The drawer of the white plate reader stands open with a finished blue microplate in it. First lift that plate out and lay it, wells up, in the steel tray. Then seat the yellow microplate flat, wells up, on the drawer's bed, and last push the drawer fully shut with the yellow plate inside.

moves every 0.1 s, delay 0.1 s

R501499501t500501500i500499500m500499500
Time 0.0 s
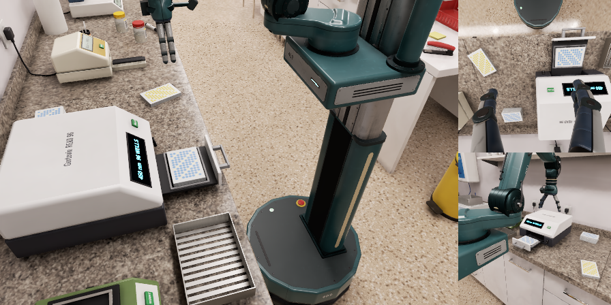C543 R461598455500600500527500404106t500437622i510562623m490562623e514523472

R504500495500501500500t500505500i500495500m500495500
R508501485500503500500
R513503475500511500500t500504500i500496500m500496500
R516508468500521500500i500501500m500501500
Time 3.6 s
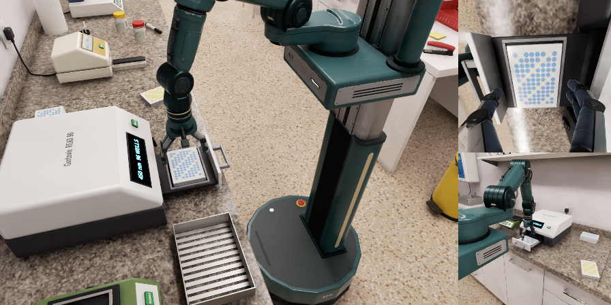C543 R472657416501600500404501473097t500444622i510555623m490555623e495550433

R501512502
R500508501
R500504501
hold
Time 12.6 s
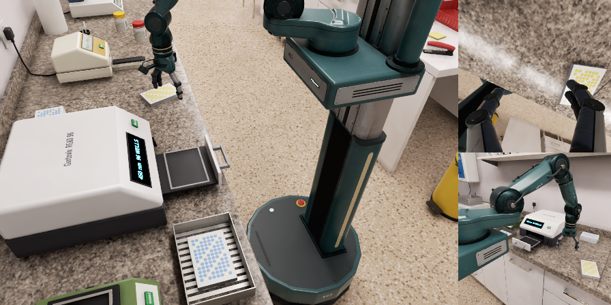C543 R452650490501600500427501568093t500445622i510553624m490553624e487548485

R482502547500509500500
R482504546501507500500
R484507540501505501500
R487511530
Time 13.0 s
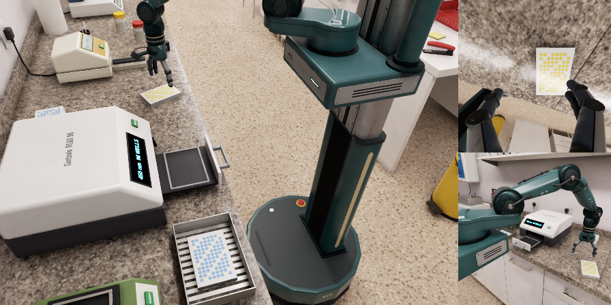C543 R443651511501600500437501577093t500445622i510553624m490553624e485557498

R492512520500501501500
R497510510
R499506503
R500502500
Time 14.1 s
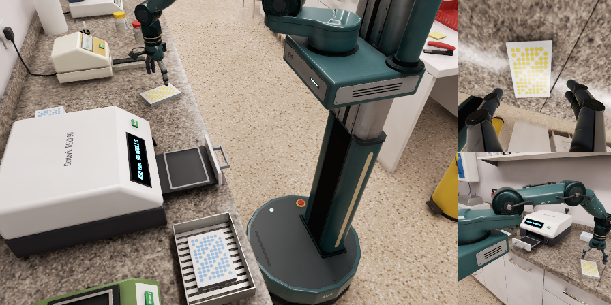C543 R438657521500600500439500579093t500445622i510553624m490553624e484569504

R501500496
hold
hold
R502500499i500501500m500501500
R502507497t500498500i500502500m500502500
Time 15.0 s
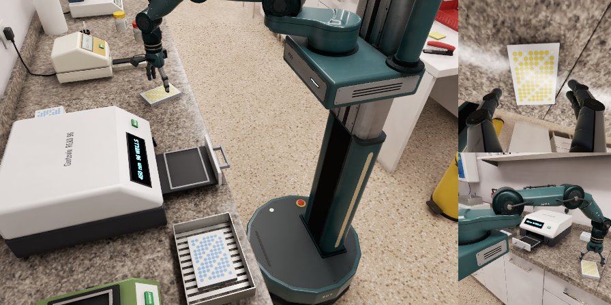C543 R439663519500600500439500579097t500444622i510555623m490555624e484574503

R501515499
R501510500
R502507500
hold
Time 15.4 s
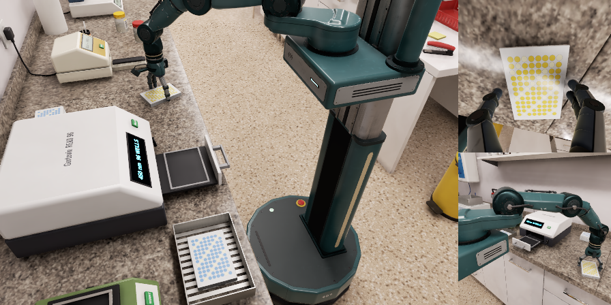C543 R439671518500600500439501579097t500444622i510555623m490555624e483581502

R501500499
hold
hold
Rt500505500i500497500m500497500
Rt500513500i500489500m500489500
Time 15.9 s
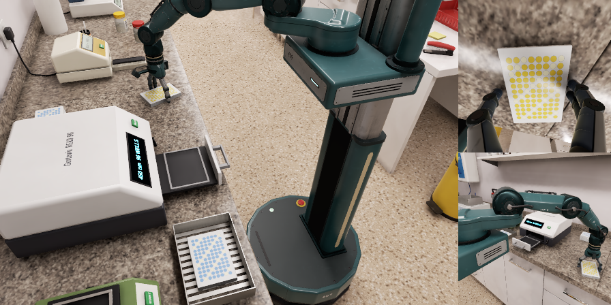C543 R439672518500600500439500579097t500444622i510555623m490555624e484582502

Ri500489500
Rt500507500i500494500m500494500
Rt500501501i500499501m500500501
Rt500509502i500494502m500494502
Rt500517501i500488501m500488501
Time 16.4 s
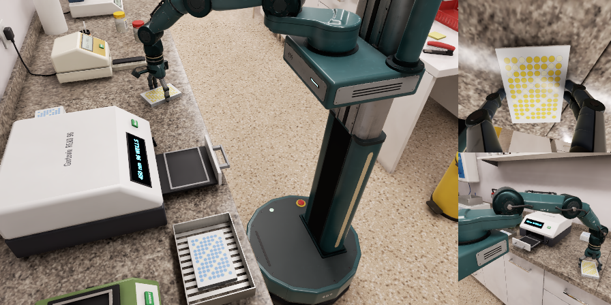C543 R439672518500600500439500579084t500451622i510549623m490549623e484582502

Ri500488501m500488501
R501498500t500518500i500485500m500486500
R501490500m500485500
R502480500
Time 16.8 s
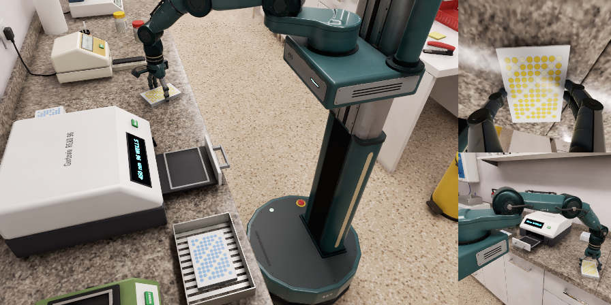C543 R439671518500600500439500579081t500452623i510547624m490547624e483582502

R502473499m500486500
R502472499
R501478499
R501486499
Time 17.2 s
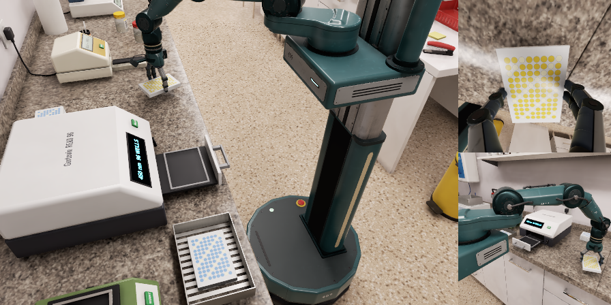C543 R439660519500600500439500579081t500452623i510547624m490547624e483572502

R501493499
hold
hold
R505491492500499500500
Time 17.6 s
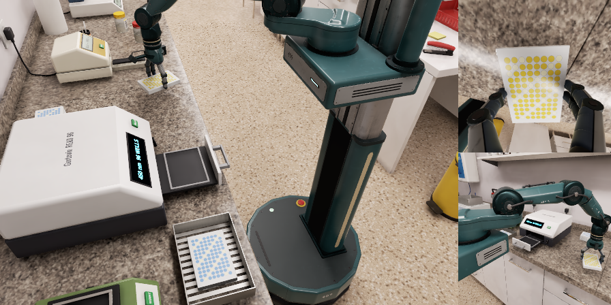C543 R439658518500600500439500579081t500452623i510547624m490547624e484569502

R510483483500497500500
R516480471500492500500
R520481461500486500500
R523488455500481500500e506470477
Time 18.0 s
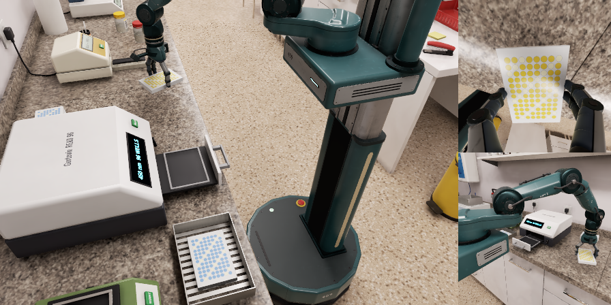C543 R443652509500600500432500573081t500452623i510547624m490547624e485559498

R525495452500479499500e506477476
R525498452500478499500
R524499452500478500500
R524500451500478500500
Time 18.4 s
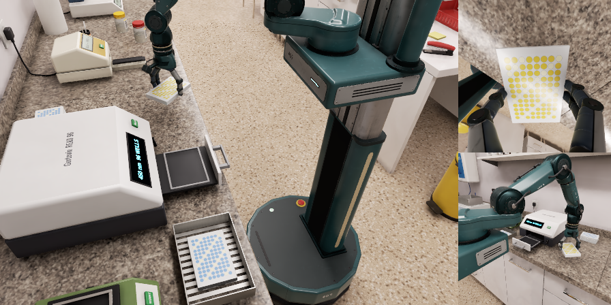C543 R453650488500600500412500547081t500452623i510547624m490547624e488547486

R523500451500478499500
R521499451499478499500
R520499451499478500500
R518499450500478500500
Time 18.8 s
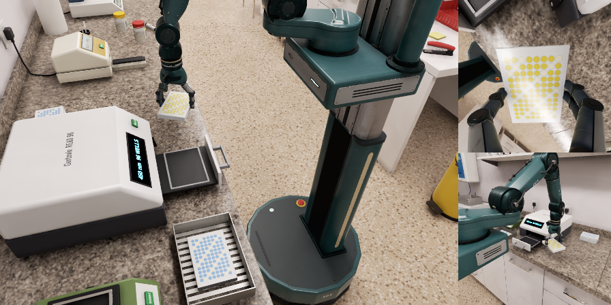C543 R463650466500600500401500515081t500452623i510547624m490547624e490542472

R517499449500478499500
R515499449499479499500
R513499449499481500500
R510500449500487500500
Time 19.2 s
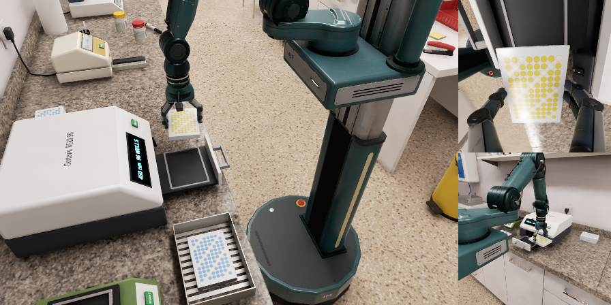C543 R469650443500600500402500482081t500452623i510547624m490547624e493541455

R508501449500494500500
R507505452499498500500
R504510458499499500500
R502517475
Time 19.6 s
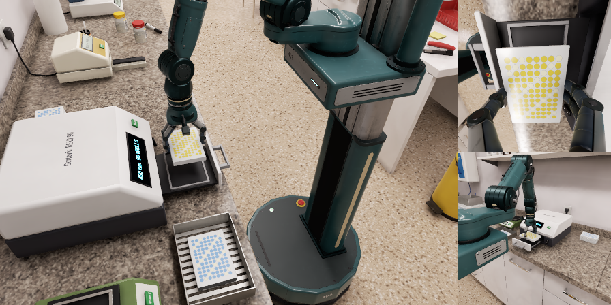C543 R472652420500600500404500472081t500452623i510547624m490547624e496544439

R500521492
R499518500
R500514502
R501510501
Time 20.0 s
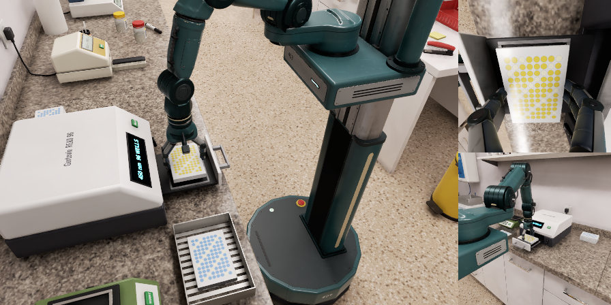C543 R472660415501600500404501472081t500452623i510547624m490547624e494552432

R501508501
R501504501
hold
hold
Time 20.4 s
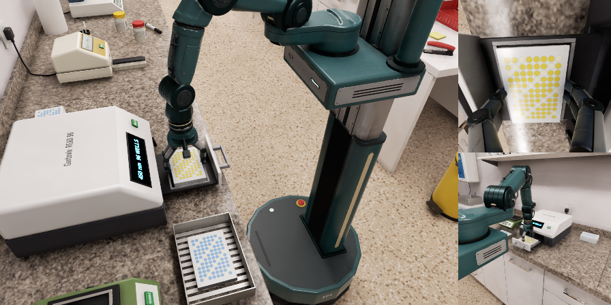C543 R472663415500600500404500472081t500452623i510547624m490547624e493555431

hold
hold
R500500503
hold
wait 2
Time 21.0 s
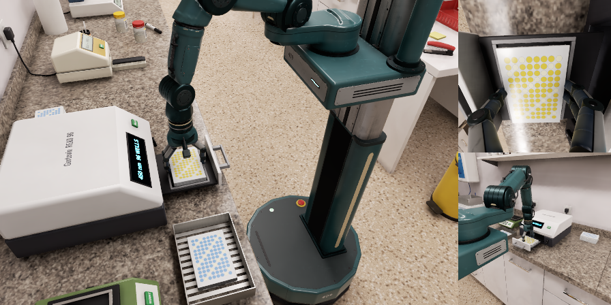C543 R472663416500600500404500472081t500452623i510547624m490547623e493555431

R501500502t500511501i500492501m500492501
Rt500502500i500499500m500499500
Rt500499500i500501500m500501500
Rt500498500i500502500m500502500
Rt500497500i500503500m500503500
Rt500496500i500504500m500504500
Ri500504500m500504500
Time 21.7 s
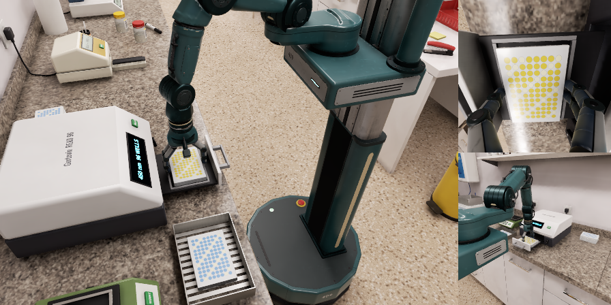C543 R472663416500600500404500472089t500448623i510551623m490551623e493555431

Ri500502500m500502500
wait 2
R501495501
R501484501
R506475503
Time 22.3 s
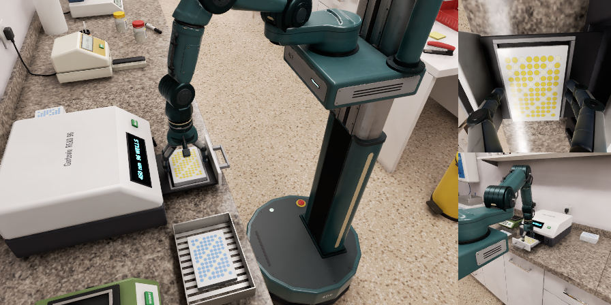C543 R472662416500600500404500472093t500446623i510553623m490552623e493554432

R518471507m500501500
R532475511
R543487514i500501500
R550496516
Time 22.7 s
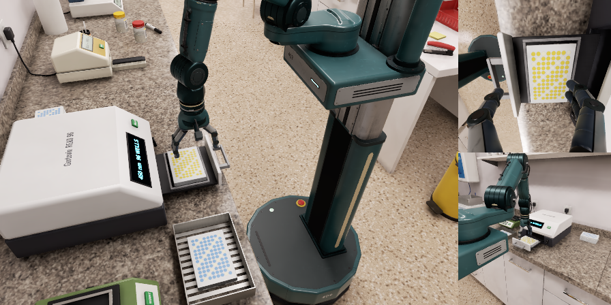C543 R485651420500600500404500472093t500446623i510553623m490553623e502540434

R552499516e519490496
R550500515e521493497
R544500515e523497501
R540500514
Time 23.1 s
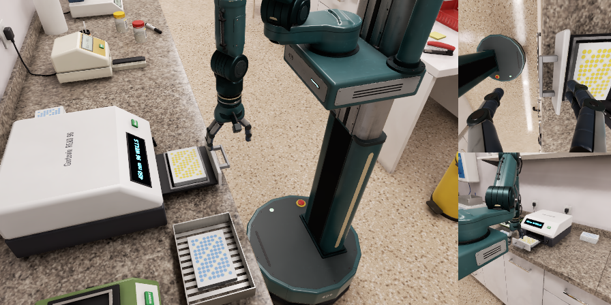C543 R507651426500600500404500472093t500446623i510554623m490553623e511537433

R534508512
R527520508
R514525504
R497524499
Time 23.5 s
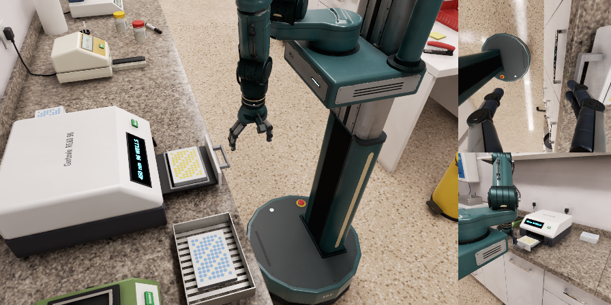C543 R518657430500600500404500472093t500446623i510554623m490553623e516541428

R482516496
R474506495
R471500494
R470499493t500500499
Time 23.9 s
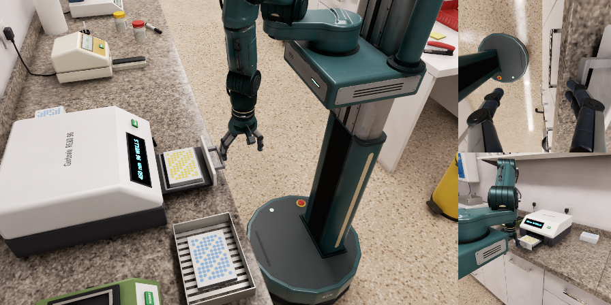C543 R509663427500600500404500472093t500446623i510553624m490553624e510548426

R470499492i500501499m500501499
R471499491
R471499491m500502499e495508519
R470499492e496508521
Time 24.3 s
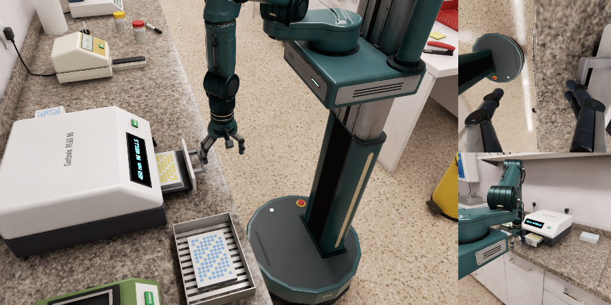C543 R496663423500600501404500472092t500446622i510552623m490552623e503549430

R472499495e491507510
R472499493i500502499e489507504
R476500493i500502500m500503500
R484500496
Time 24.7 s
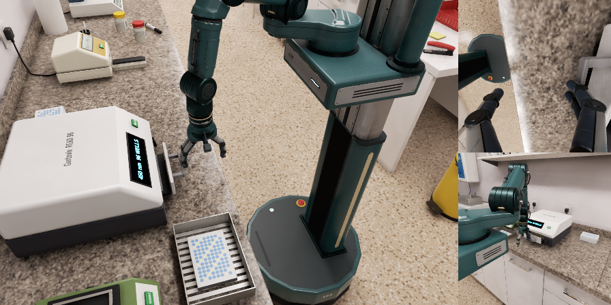C543 R483662420501600500404501472093t500446622i510553623m490553623e500553436

R493499499i500502500
R498499500i500500501
Ri500499500m500499500
R501499501m500499500
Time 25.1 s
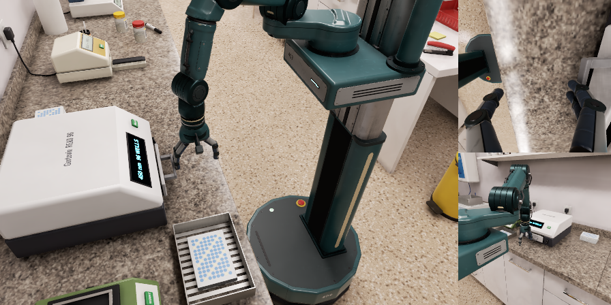C543 R480662419500600500404500472095t500446622i510555623m490555623e498554437

hold
hold
R510496504
R520492507
R526482509
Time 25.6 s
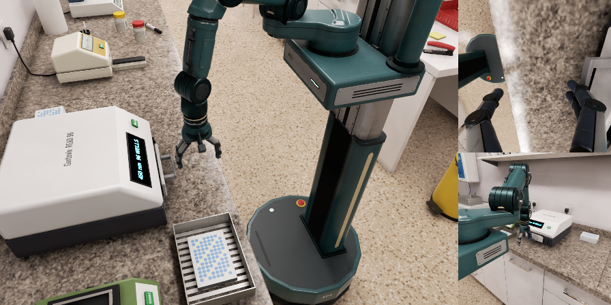C543 R482661419500600500404500472094t500446622i510554623m490554623e499553437

R527473509
R520471507
R511474504
R506481502
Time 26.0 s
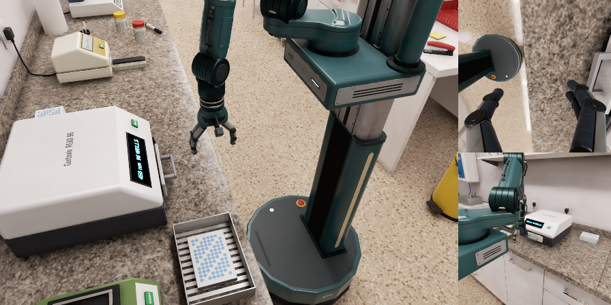C543 R492650422500600500404500472094t500446622i510554623m490554623e506542440

R503488502
R502494502
hold
hold
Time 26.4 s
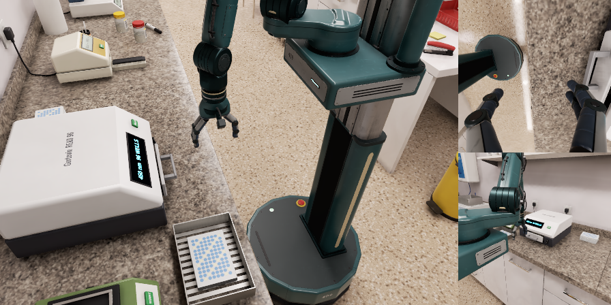C543 R493646422500600500404500472094t500446622i510554623m490554623e509537442

hold
hold
hold
hold
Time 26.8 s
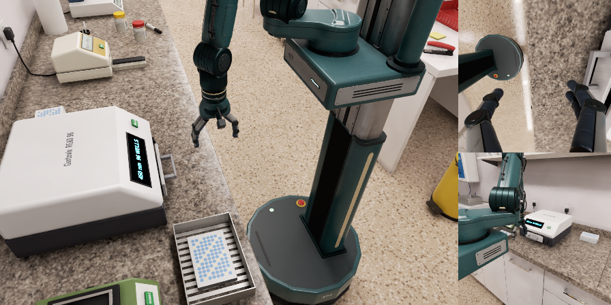C543 R493646422500600500404500472094t500446622i510554623m490554623e509537442

hold
hold
